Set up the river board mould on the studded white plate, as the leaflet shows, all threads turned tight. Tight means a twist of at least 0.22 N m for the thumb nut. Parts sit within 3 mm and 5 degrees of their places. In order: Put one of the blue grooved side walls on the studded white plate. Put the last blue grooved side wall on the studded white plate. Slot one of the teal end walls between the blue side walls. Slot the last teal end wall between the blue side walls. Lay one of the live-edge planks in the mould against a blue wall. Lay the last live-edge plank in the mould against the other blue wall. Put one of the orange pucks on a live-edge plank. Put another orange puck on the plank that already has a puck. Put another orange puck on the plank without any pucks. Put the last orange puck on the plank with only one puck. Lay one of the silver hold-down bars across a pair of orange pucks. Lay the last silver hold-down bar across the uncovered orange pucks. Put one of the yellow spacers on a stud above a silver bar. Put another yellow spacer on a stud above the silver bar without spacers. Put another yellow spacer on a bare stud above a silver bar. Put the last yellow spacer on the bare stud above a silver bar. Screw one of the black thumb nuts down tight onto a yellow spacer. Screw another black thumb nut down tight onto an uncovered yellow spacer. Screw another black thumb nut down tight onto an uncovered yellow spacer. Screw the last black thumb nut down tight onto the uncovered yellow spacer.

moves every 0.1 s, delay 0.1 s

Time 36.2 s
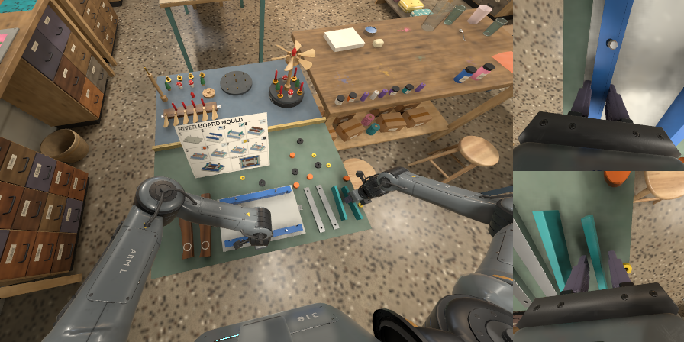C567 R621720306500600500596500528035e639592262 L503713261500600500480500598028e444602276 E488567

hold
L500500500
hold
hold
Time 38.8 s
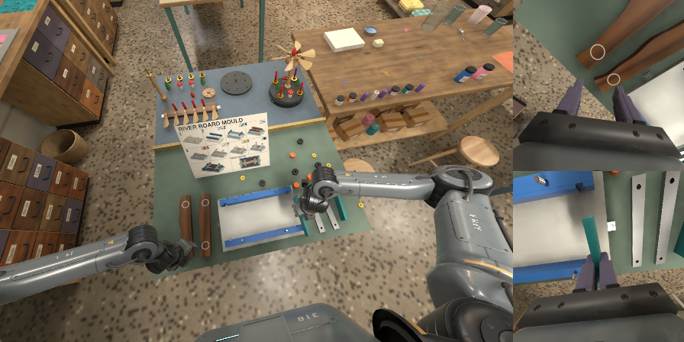C567 R546695285500600500597500524011e618600284 L430696244500600500564500577054e370587230 E488567

R446493495500501500500e438487538 L468496494501511500500e488492457
R447494494e436485532 L481499496500507500500e494496474
R447494496499501500500e435484524 L491500498
R446493497e436487516
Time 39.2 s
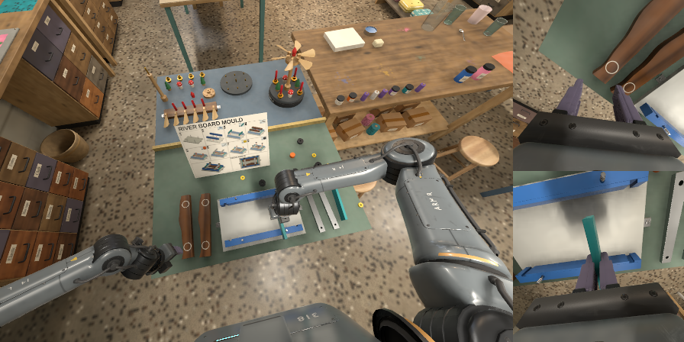C567 R522692283500600500597500523011e591597300 L418695242500600500575500567054e364583211 E488567

R445493498e439488510
R446494498500501500500e440487505
R445493500
R445493500
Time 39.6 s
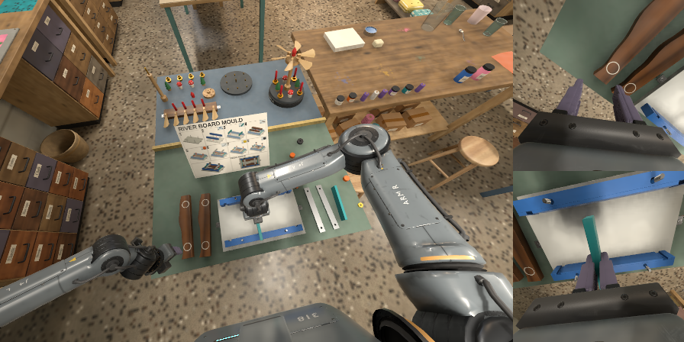C567 R497689282500600500598500522011e563591305 L417695242500600500575500567054e364582210 E488567

R446494499e449494491
R448496499500501500500e447488488
R455502500e456495486
R467512500
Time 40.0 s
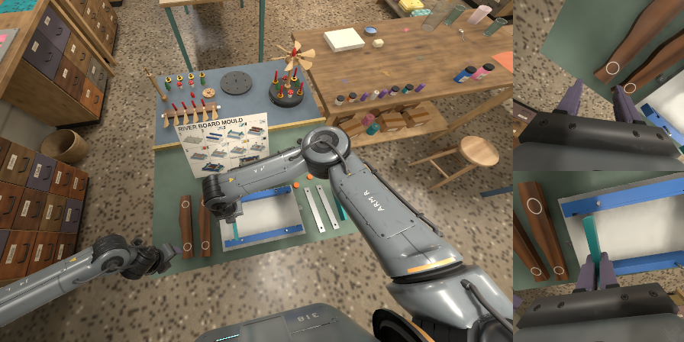C567 R474687282501600500598499521011e540588301 L417695242500600500575500567054e364582210 E488567

R482523499e485518488
R492529500e493521490
R497526500
R499519500
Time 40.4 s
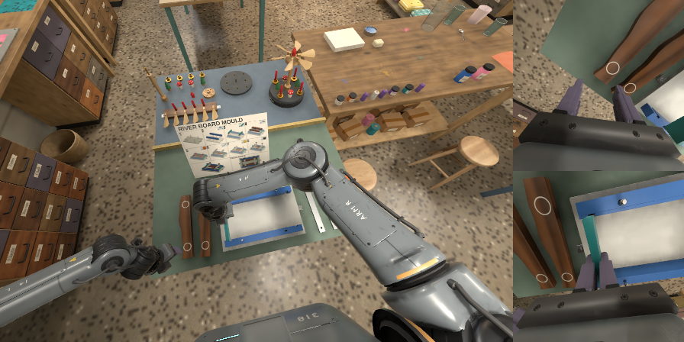C567 R467696282501600499598500521011e530594295 L417694242500600500575500567054e364582210 E488567

R500510500
hold
hold
R501505501
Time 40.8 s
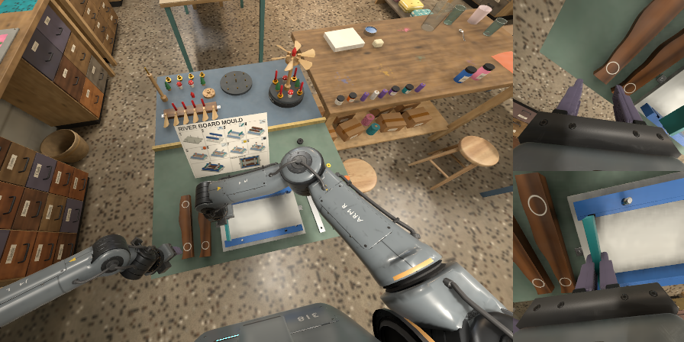C567 R466702281500600500598500521011e529597293 L417694242500600500575500567054e364582210 E488567

R501510501
R501511500
R500510499
R500506500
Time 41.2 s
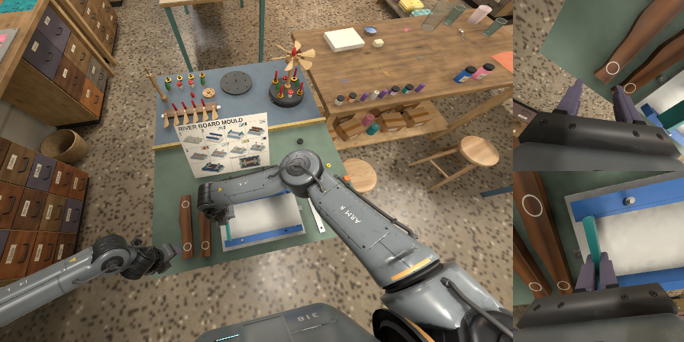C567 R466705282500600499598500521011e529599292 L417694242500600500574500567054e364582210 E488567

R500502500501500500500
hold
hold
R500504500
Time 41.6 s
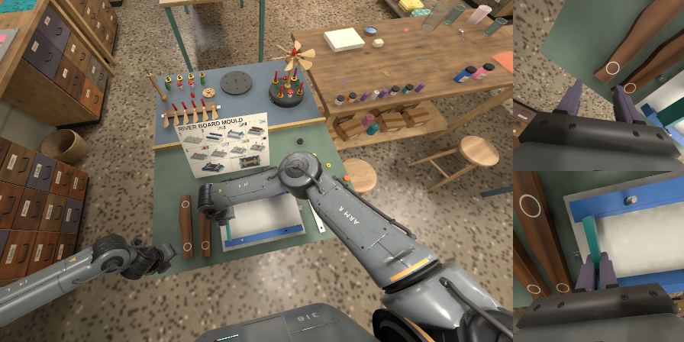C567 R466707282500600500598500521011e529600292 L417694242500600500574500567054e364582210 E488567

R500510500
R501516500
R500519500
R500516500
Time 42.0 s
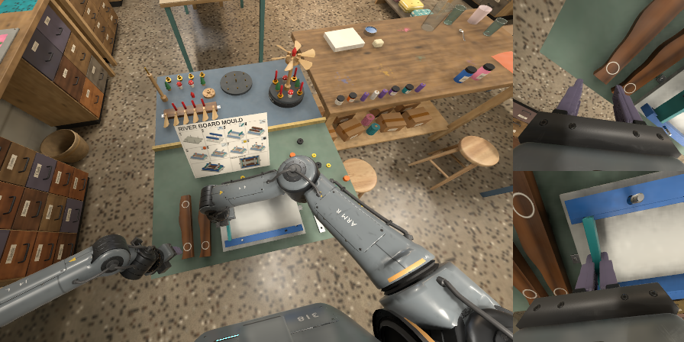C567 R467712282500600500598500521011e528602290 L417694242500600500574500567054e364582210 E488567

R500510500500500500525
hold
R500501500
R500501500
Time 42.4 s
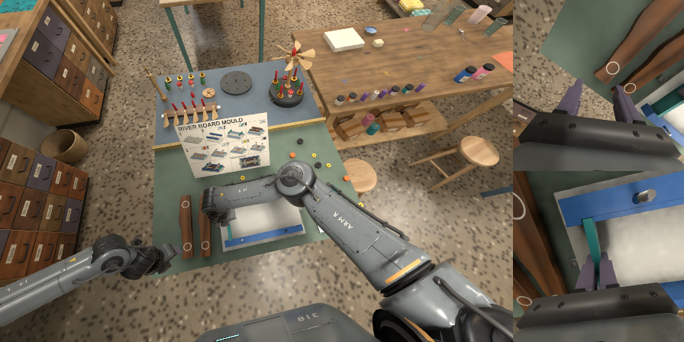C567 R467716282500600500598500521011e527605288 L417694242500600500574500567054e364582210 E488567

hold
hold
hold
hold
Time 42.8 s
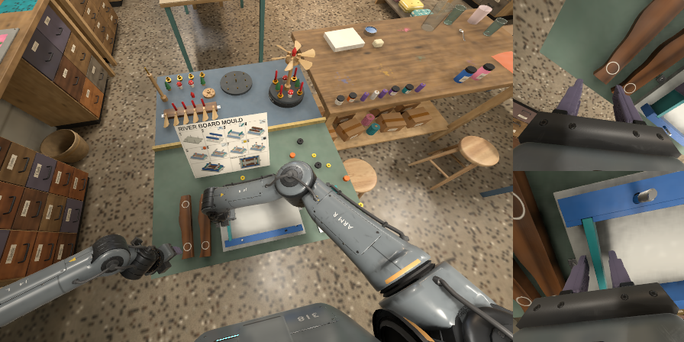C567 R466716282500600500598500521036e527605288 L417694242500600500574500567054e364582210 E488567

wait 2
R500492500
R503483500
R512474503
R523469505
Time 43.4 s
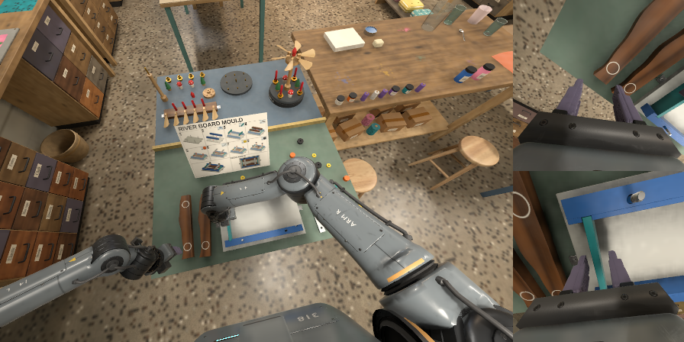C567 R467713282500600500598500521036e528603290 L417694242500600500574500567054e364582210 E488567

R538478508500501500500
R549490509
R554497509499501500500e548491517
R554498510e548489514
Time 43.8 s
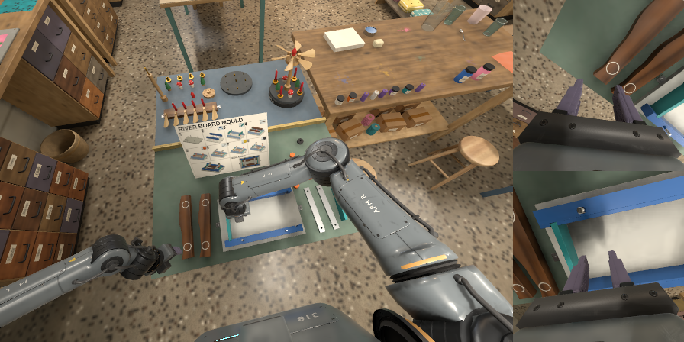C567 R485703285500600501598500520036e544597300 L417694242500600500574500567054e364582210 E488567

R553498511
R553498510500501500500
R553498509
R552498510500501499500
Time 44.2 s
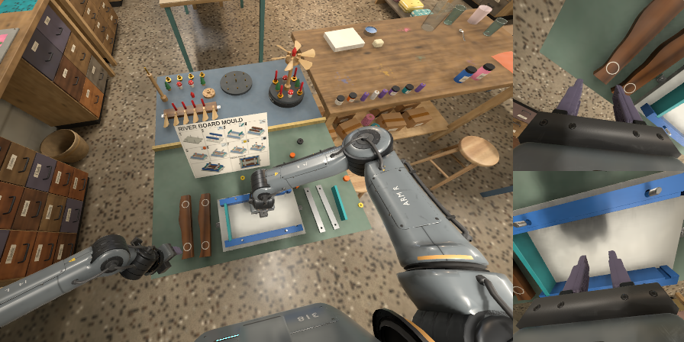C567 R509702290499600500598500518036e567592304 L417694242500600500574500567054e364582210 E488567

R552498511
R553498510e549486493
R554498510499501500500e549484490
R553498510 L500500500
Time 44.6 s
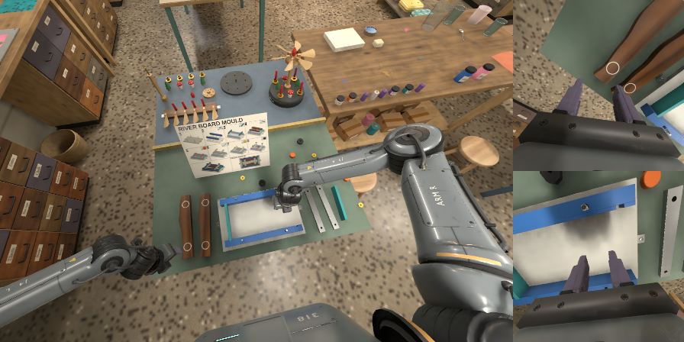C567 R530701294500600500598500518036e589588303 L417694242500600500574500567054e364582210 E488567

R552498510500501500500e551494479
R552498509e551497474
R554499509500501500500
R553498510e542495470
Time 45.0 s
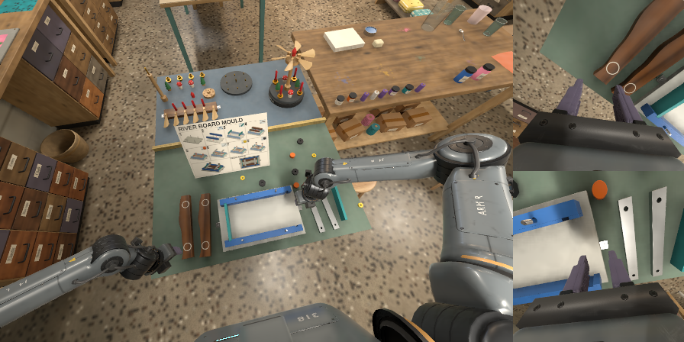C567 R556700299500600500599500516036e611584294 L417694242500600500574500567054e364582210 E488567

R552498511500501500500e539496468
R553498510
R553498510500501500500
R553498510
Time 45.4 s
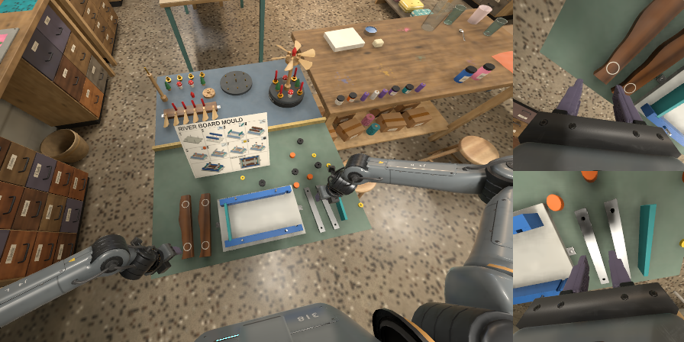C567 R580699303500600500599500515036e629581280 L417694242500600500574500567054e364582210 E488567

R551498510500501499500
R545498509
R533499507
R521500504
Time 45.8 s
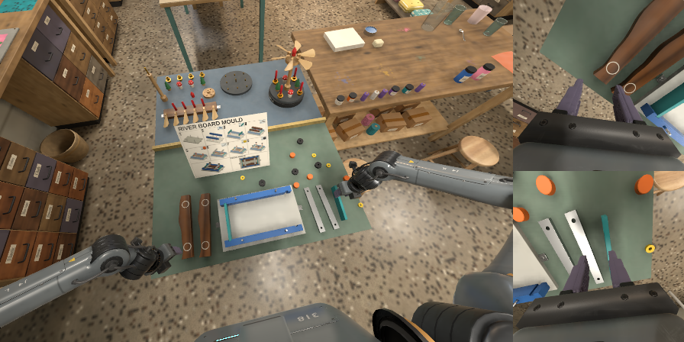C567 R601698307500600500599500513036e638578269 L417694242500600500574500567054e364582210 E488567

R509500502
hold
hold
hold
R500507498
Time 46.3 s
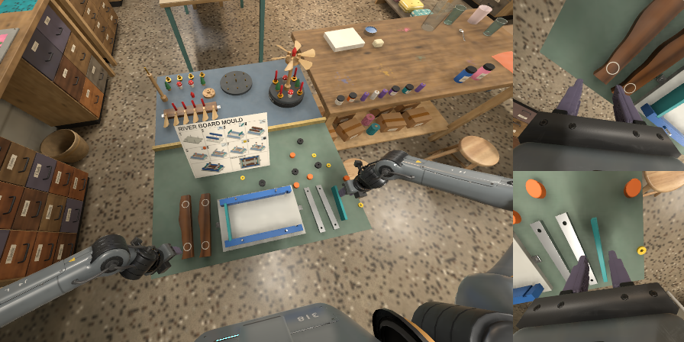C567 R605698308500600500599500513036e640578267 L417694242500600500574500567054e364582210 E488567

R501515497
R501525495
R501532494
R501532495
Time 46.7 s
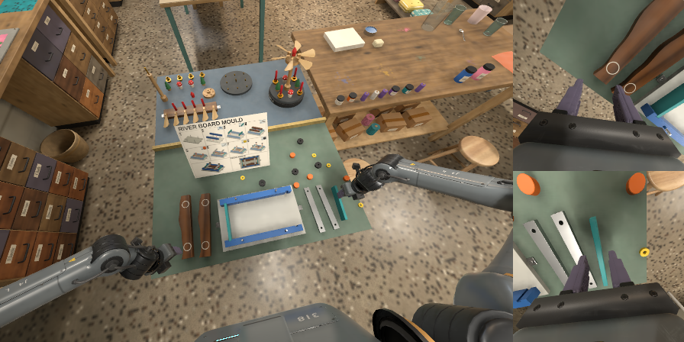C567 R605704307500600500599500514036e638580269 L417694242500600500574500567054e364582210 E488567

R501528498
R500522500
R500517500
R500509500
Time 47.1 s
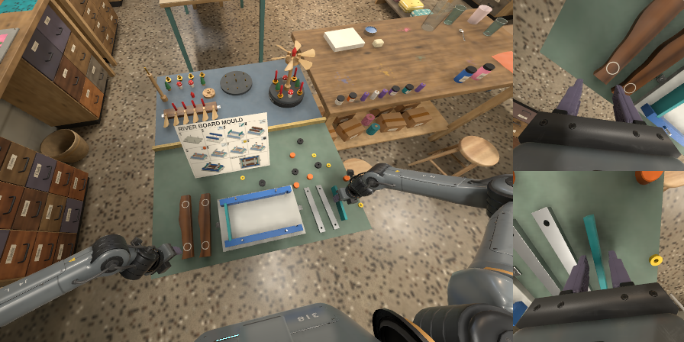C567 R605717306500600500599500513036e634587273 L417694242500600500574500567054e364582210 E488567

hold
hold
R500500500501500500464
R500500500
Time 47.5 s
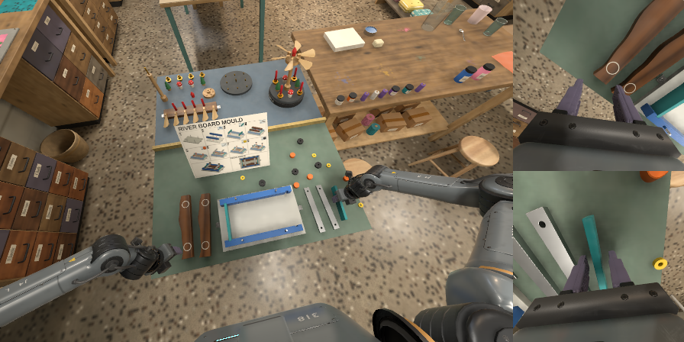C567 R605719306500600500599500513036e633588274 L417694242500600500575500567054e364582210 E488567

hold
hold
hold
hold
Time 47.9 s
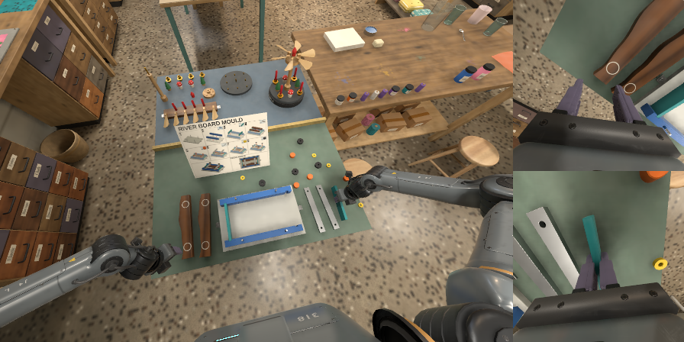C567 R605719306500600501599500513011e633588273 L417694242500600500574500567054e364582210 E488567

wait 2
R499493500 L503500506500503500521
R496486500 L506501514500506500500
R484481499 L512502525500510500500
R469480497499499500500 L516502534500514500500
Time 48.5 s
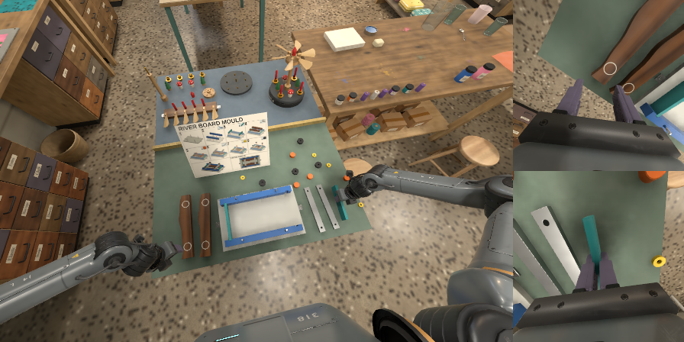C567 R604716306500600501599500514011e634586272 L418694244500600500577500563054e364583213 E488567

R457482495 L517502541500517500500
R451486494500499500500 L518502543500517500500e519503546
R450487494500498500500 L520502543500517500500
R450487494 L519502543500518500500
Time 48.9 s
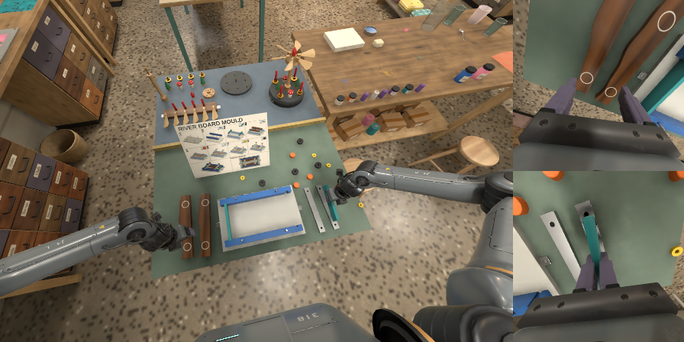C567 R587709303500600500599500515011e632586276 L426696261500600500590500543075e371585232 E488567

R450487494500498500500 L519502541500517500500
R450487493e473503524 L517502538501515500500
R450487493499498501500e470503524 L512502528501511500500
R451487494e468503523 L507501517500507500500
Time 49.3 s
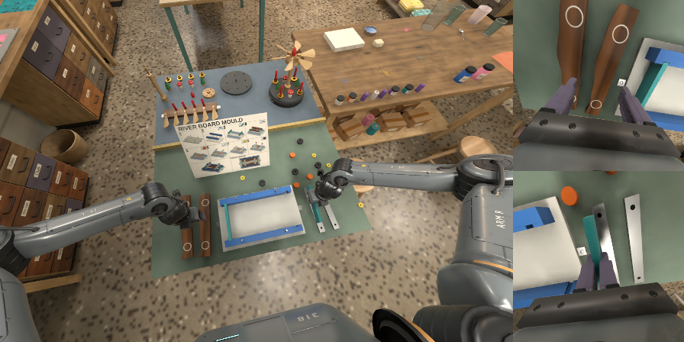C567 R565703301500600501598500517011e621588286 L434697279500600500598500519075e381587248 E488567

R454489493500498500500e467505521 L503500507
R460492495e468505518 L501500502
R475502496
R491510499
